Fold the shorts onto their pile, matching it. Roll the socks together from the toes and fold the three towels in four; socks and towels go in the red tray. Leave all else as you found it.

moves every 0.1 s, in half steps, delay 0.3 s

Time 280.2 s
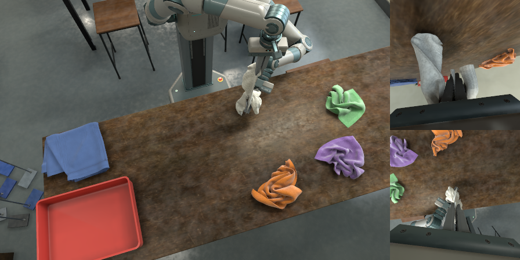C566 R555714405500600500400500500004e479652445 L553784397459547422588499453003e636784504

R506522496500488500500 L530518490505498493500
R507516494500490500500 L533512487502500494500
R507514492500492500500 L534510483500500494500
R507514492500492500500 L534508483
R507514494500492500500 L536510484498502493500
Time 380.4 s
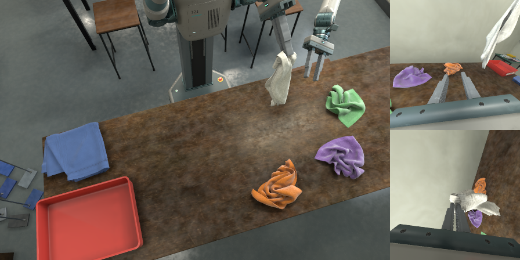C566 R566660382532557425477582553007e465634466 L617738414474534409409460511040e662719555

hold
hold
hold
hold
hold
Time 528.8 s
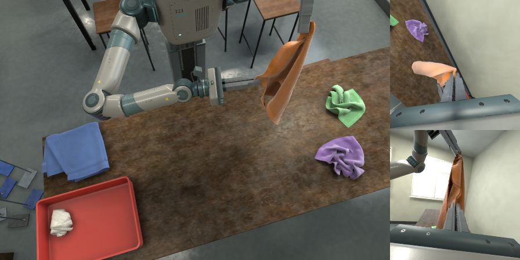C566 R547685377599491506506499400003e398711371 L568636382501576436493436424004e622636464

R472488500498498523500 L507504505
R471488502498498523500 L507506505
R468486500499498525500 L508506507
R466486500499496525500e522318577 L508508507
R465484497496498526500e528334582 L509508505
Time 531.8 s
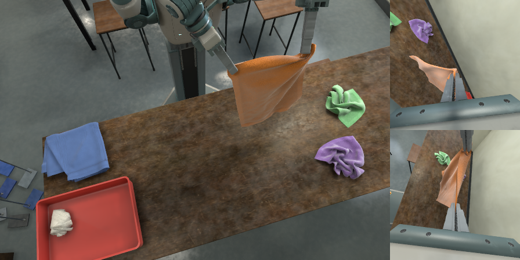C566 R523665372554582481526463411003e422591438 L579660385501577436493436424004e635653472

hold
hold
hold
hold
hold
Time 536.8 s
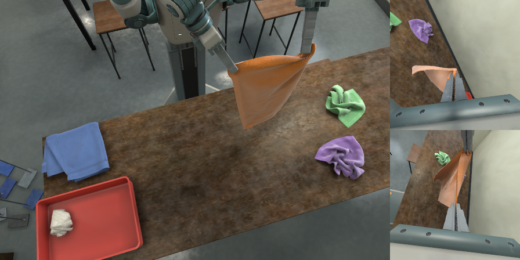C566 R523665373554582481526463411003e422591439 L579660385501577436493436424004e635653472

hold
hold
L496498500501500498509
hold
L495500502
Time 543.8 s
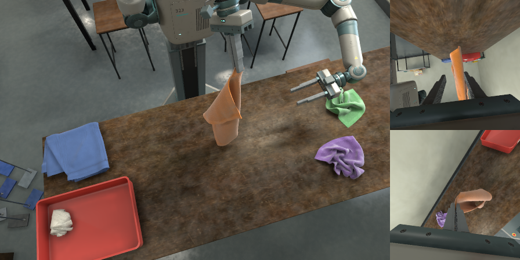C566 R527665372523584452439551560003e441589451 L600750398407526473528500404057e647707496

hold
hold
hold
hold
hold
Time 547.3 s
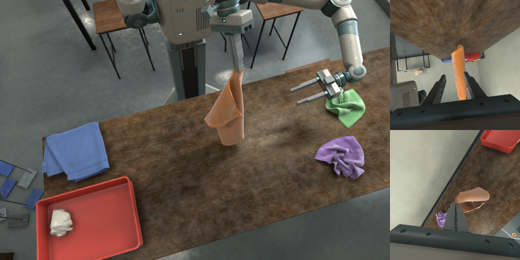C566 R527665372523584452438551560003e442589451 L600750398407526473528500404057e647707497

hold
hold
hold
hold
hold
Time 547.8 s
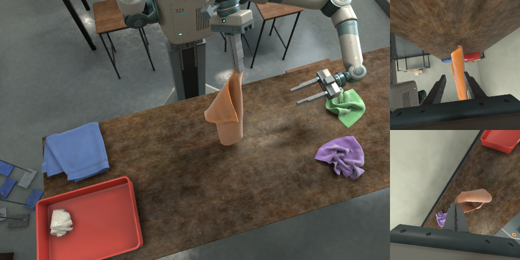C566 R527665372523584452438551560003e442589451 L600750398407526473528500404057e647707497

hold
hold
hold
hold
hold
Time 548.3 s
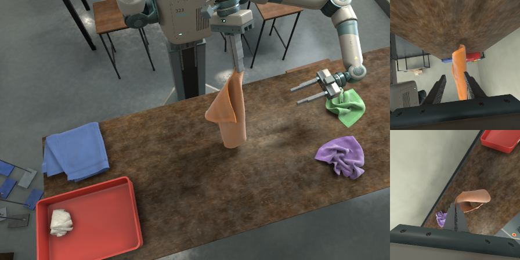C566 R527665372523584452438551560003e442589451 L600750398407526473528500404057e647707497

hold
hold
hold
hold
hold
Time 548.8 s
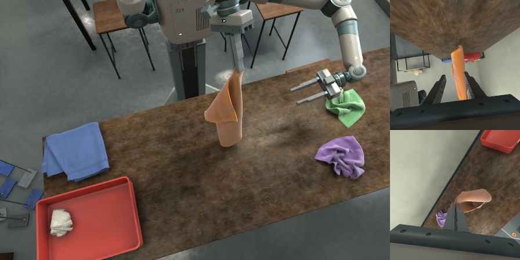C566 R527665372523584452438551560003e442589451 L600750398407526473528500404057e647707497

hold
hold
hold
hold
hold
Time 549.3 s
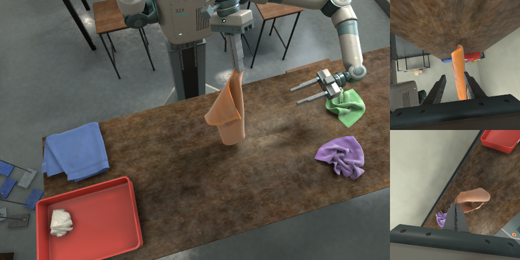C566 R527665372523584452438551560003e442589451 L600750398407526473528500404057e647707497

hold
hold
hold
hold
hold
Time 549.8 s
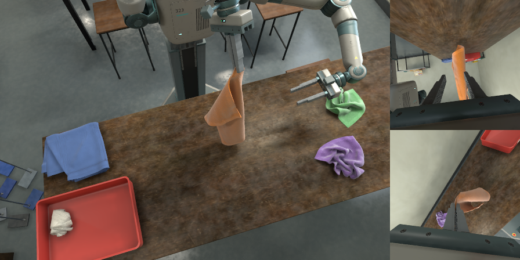C566 R527665372523584452438551560003e442589451 L600750398407526473528500404057e647707497

hold
hold
hold
hold
hold
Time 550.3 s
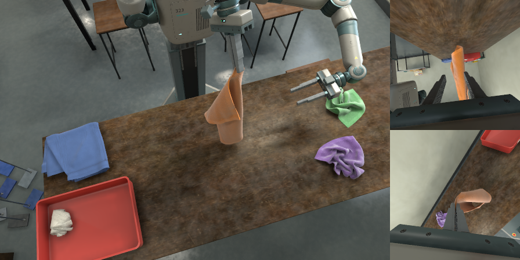C566 R527665372523584452438551560003e442589451 L600750398407526473528500404057e647707497

hold
hold
hold
hold
hold
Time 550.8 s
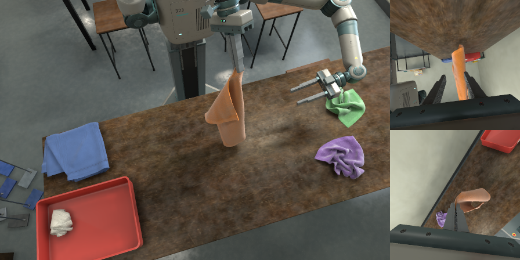C566 R527665372523584452438551560003e442589451 L600750398407526473528500404057e647707497

hold
hold
hold
hold
hold
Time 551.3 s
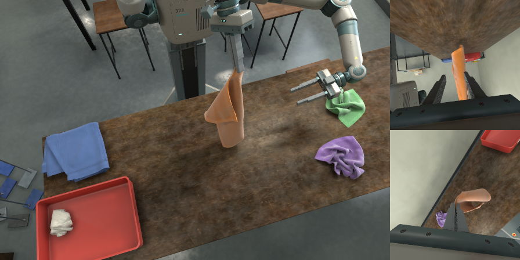C566 R527665372523584452438551560003e442589451 L600750398407526473528500404057e647707497

hold
hold
hold
hold
hold
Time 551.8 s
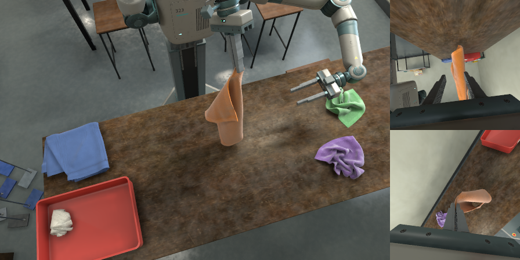C566 R527665372523584452438551560003e442589451 L600750398407526473528500404057e647707497

hold
hold
hold
hold
hold
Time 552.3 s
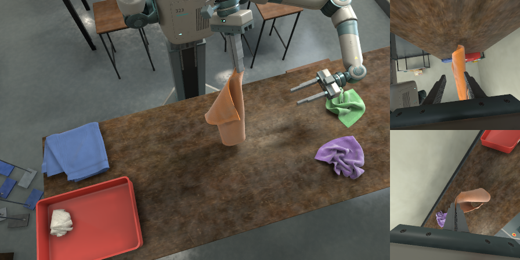C566 R527665372523584452438551560003e442589451 L600750398407526473528500404057e647707497

hold
hold
hold
hold
hold
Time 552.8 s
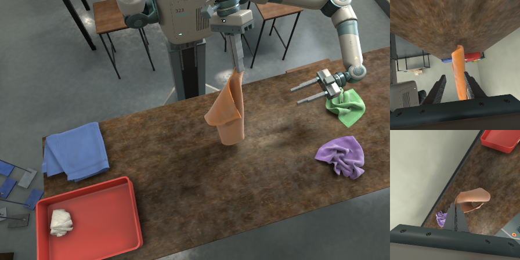C566 R527665372523584452438551560003e442589451 L600750398407526473528500404057e647707497

hold
hold
hold
hold
hold
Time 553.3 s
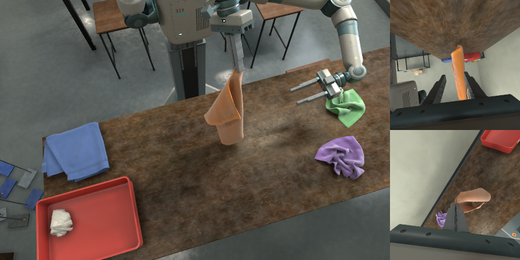C566 R527665372523584452438551560003e442589451 L600750398407526473528500404057e647707497

hold
hold
hold
hold
hold
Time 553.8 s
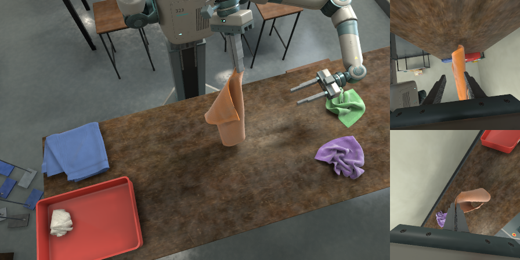C566 R527665372523584452438551560003e442589451 L600750398407526473528500404057e647707497

hold
hold
hold
hold
hold
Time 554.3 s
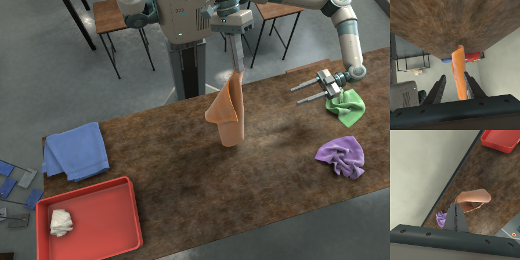C566 R527665372523584452438551560003e442589451 L600750398407526473528500404057e647707497

hold
hold
hold
hold
hold
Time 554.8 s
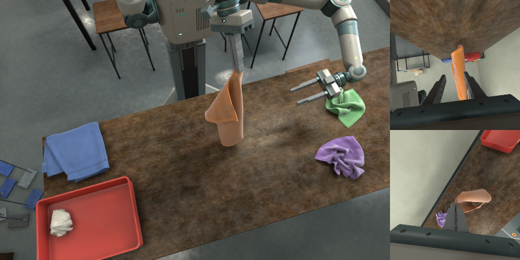C566 R527665372523584452438551560003e442589451 L600750398407526473528500404057e647707497

hold
hold
hold
hold
hold
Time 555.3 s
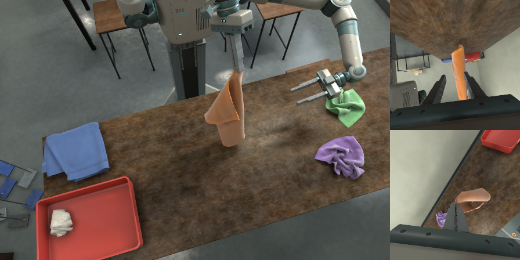C566 R527665372523584452438551560003e442589451 L600750398407526473528500404057e647707497

hold
hold
hold
hold
hold
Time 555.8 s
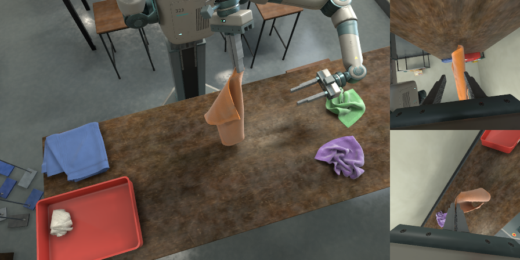C566 R527665372523584452438551560003e442589451 L600750398407526473528500404057e647707497

hold
R499498497499498508500e514506482
R501498492496494516500e517512466
R505498487496490522500e522516453
R506496485496490522500e523518451
R504494484495490524500e524518449
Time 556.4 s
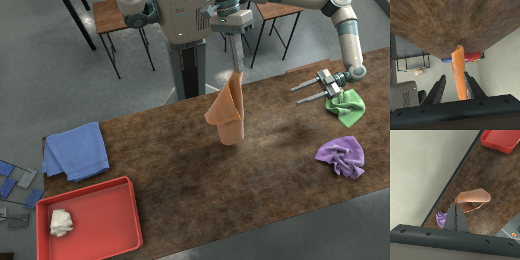C566 R527665372522585452438550560003e442589451 L600750398407526473528500404057e647707496

R504494484493490523500e526520450
R503494486493488523500e526522450
R503496486495488524500e528524451
R503496486495488524500e529526451
R504496484495490524500e531528452
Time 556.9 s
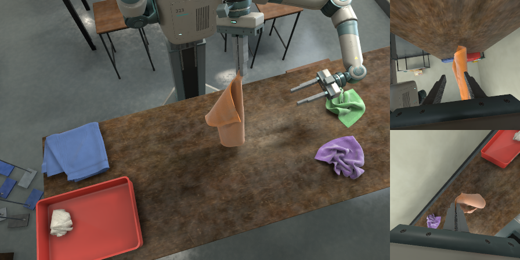C566 R529664368511586450425540553003e446592440 L601750398407526473528500404057e647707497

R504494484495490524500e533528455
R504494484495490524500e534530457
R503494486493488523500e535530460
R505496487493488523500e536530462
R506494485493490523500e541526473
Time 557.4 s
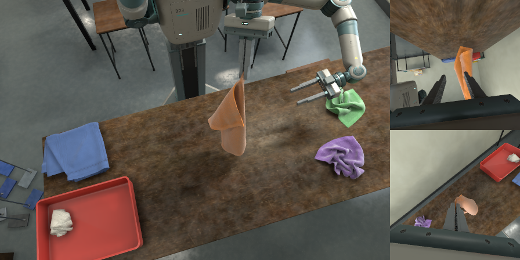C566 R531664365499585447415527545003e451597430 L600750398407526473528500404057e647707497

R504494484495490524500e546522486
R504494484495490524500e546522492
R503494486496490522500e541524488
R501496492496492516500e528520487
hold
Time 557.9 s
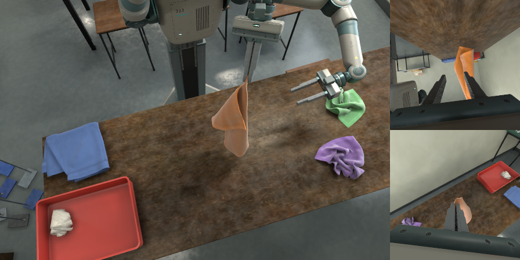C566 R533663361489582443408512536003e458603424 L600750398407526473528500404057e647707497

R496496500
hold
hold
hold
hold
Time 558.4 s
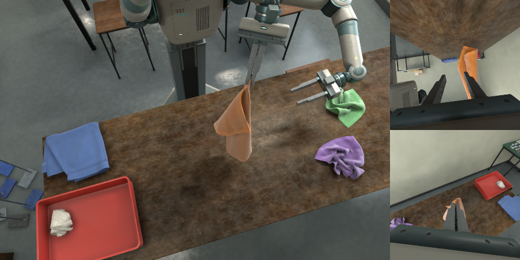C566 R534663358483579441405503531003e462605423 L600750398407526473528500404057e647707497

hold
hold
hold
hold
hold
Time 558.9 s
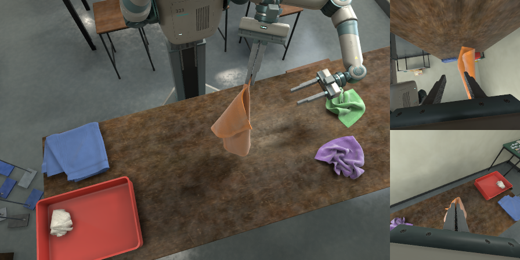C566 R534662358483579441405503531003e462605423 L601750398407526473528500404057e647707497

hold
hold
hold
hold
hold
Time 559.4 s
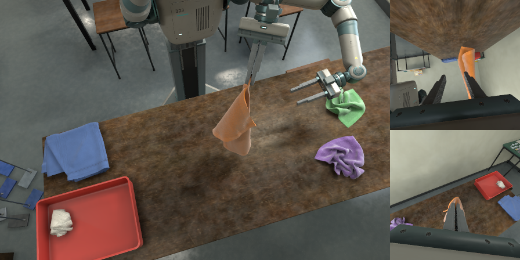C566 R534662358483579441405503531003e462605423 L600750398407526473528500404057e647707497

hold
hold
hold
hold
hold
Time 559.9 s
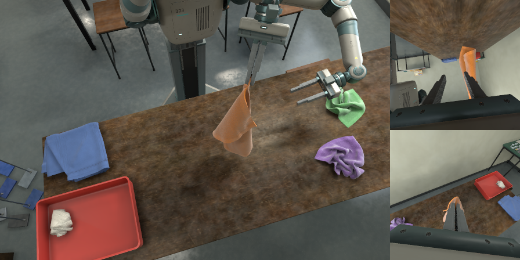C566 R534662358483579441405503531003e462605423 L600750398407526473528500404057e647707497

hold
hold
hold
hold
hold
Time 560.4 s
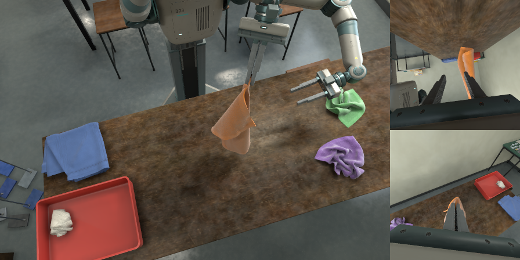C566 R534662358483579441405503531003e462605423 L600750398407526473528500404057e647707497

hold
hold
hold
hold
hold
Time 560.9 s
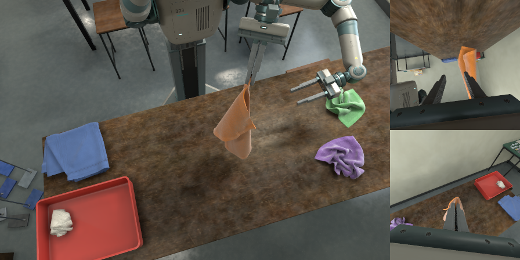C566 R534662358483579441405503531003e462605423 L600750398407526473528500404057e647707497

hold
hold
hold
hold
hold
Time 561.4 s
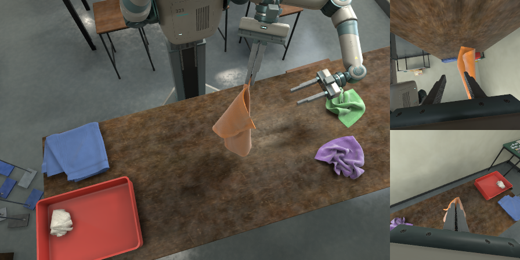C566 R534662358483579441405503531003e462605423 L600750398407526473528500404057e647707497

hold
hold
hold
hold
hold
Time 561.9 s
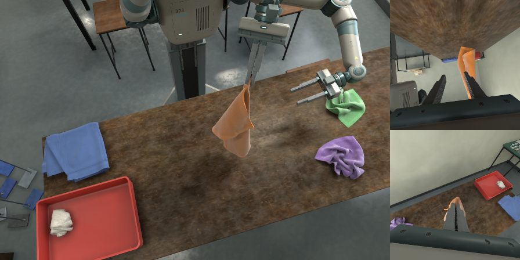C566 R534662358483579441405503531003e462605423 L600750398407526473528500404057e647707497

hold
hold
hold
hold
hold
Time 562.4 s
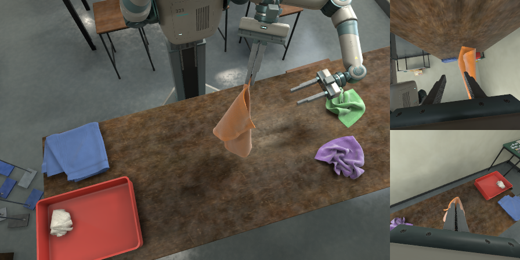C566 R534662358483579441405503531003e462605423 L600750398407526473528500404057e647707497

hold
hold
hold
hold
hold
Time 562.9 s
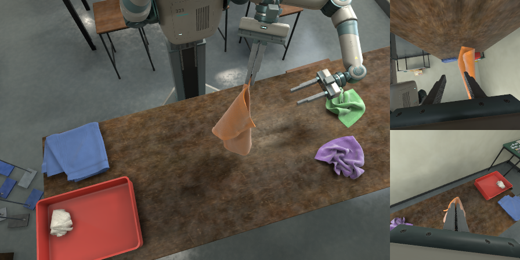C566 R534662358483579441405503531003e462605423 L600750398407526473528500404057e647707497

hold
hold
hold
hold
hold
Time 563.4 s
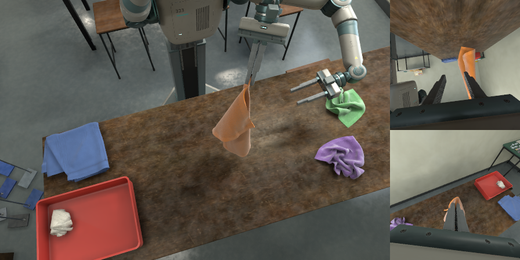C566 R534662358483579441405503531003e462605423 L600750398407526473528500404057e647707497

hold
hold
hold
hold
hold
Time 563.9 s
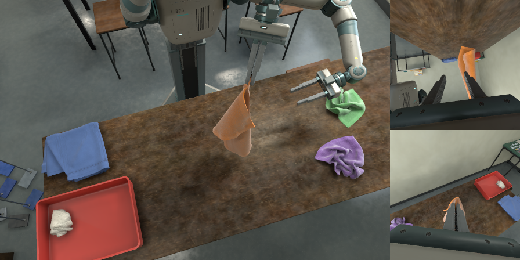C566 R534662358483579441405503531003e462605423 L600750398407526473528500404057e647707497

hold
R485496501500510500500 L477500500500492500500
R474496501500520500500 L458502497500486500500
R466496500499526502500 L443502497500482500500
R463496501499528502500e518514488 L441502497500480500500
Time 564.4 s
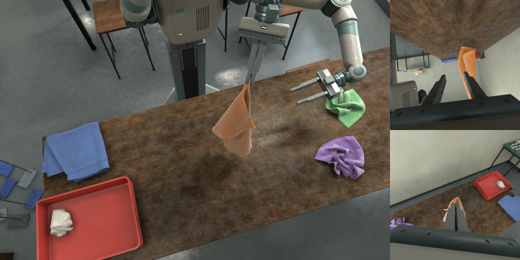C566 R534662358483579441405503532003e462605423 L600750398407526473528500404057e647707497

R462494498499528502500e513520477 L440502494500480500500
R463494496500530500500 L442504495500480500500
R463496496500530500500 L442506495499480502500
R464494499500530500500 L442504495499480502500
R465494502499528502500 L443504497499480502500
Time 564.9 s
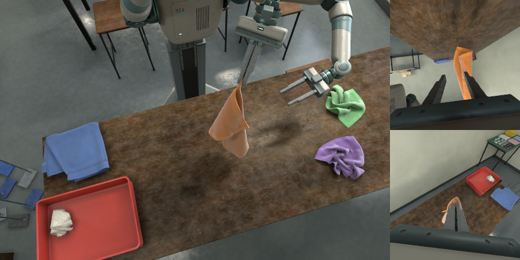C566 R527662358471579445413503550003e464606421 L588751397412526460541500409057e648706504

R465494502499528502500 L441502497498480499500
R465496502500528500500 L441504497498480499500
R466496500500530500500 L442504495500480500500
R464496499498530499500 L442504495500480500500
R466496500498530499500 L442504495500480500500
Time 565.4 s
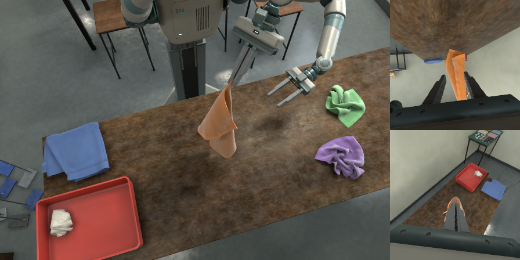C566 R520661357460579453427503568003e466609420 L576753395419525447555500417057e648706509

R465494502500528500500 L444502495500480500500
R465494502500528500500 L443504497499482502500
R465494502500528500500 L443504497499482502500
R468496500499528502500 L446504496500482500500
R478496502 L462502498
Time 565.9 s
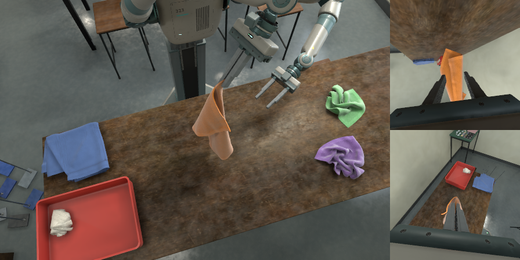C566 R513660356451579463444503583003e468610418 L563754394429525434568500426057e647708510

R489498502 L480498501500494500500
R494498504500502500500 L493498502
hold
hold
hold
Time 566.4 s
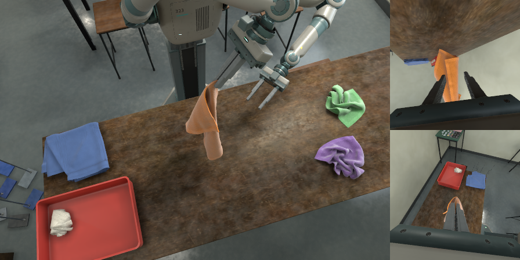C566 R508660356445579471456503590003e470612417 L555755393435525428575500433057e646713507

R496498500
hold
hold
hold
hold
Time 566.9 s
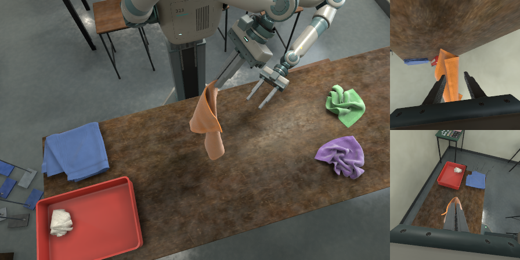C566 R508660356446579471456503590003e469612417 L555755393435525428575500433057e646714507

hold
hold
hold
hold
hold
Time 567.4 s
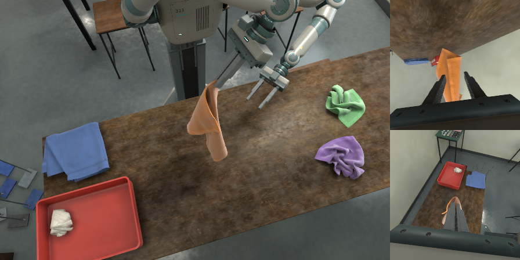C566 R508660356446579471456503590003e469612417 L555755393435525428574500433057e646714507

hold
hold
hold
hold
hold
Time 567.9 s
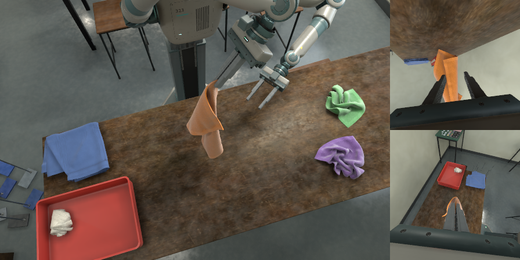C566 R508660356446579471456503590003e469612417 L555755393435525428574500433057e646714507

hold
hold
hold
hold
hold
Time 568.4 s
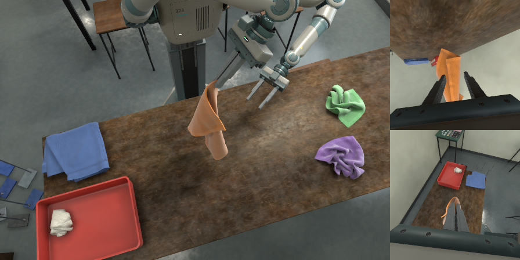C566 R508660356446579471456503590003e469612417 L555755393435525428574500433057e646714507

hold
hold
hold
hold
hold
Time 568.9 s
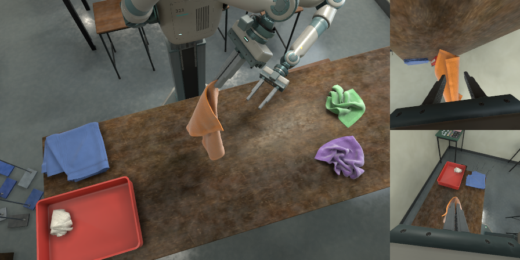C566 R508660356446579471456503590003e469612417 L555755393435525428574500433057e646714507

hold
hold
hold
hold
hold
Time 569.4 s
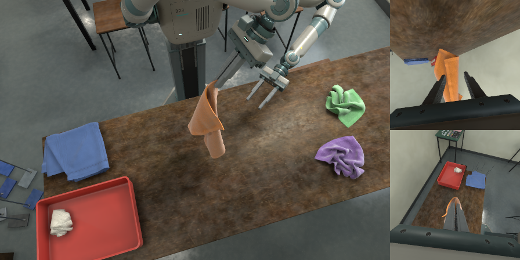C566 R508660356446579471456503590003e469612417 L555755393435525428574500433057e646714507

hold
hold
hold
hold
hold
